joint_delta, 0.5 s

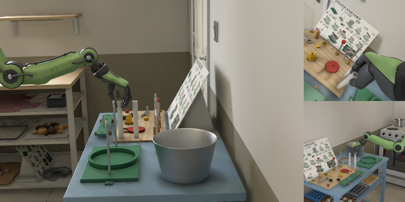R joints 36 2 71 -69 3, 678 -179 148, 0 0 -100, 100 -7 0, 12, tips 14 31 124, 24 59 126, 6 57 125, -10 40 61. Torso joints 806. Base. Camera 544 -1850 571, 15 96 -24, 99 -16 -3

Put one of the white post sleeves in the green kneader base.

R531501571398499488t502508498i498494498m500497499r500502495 B500500500
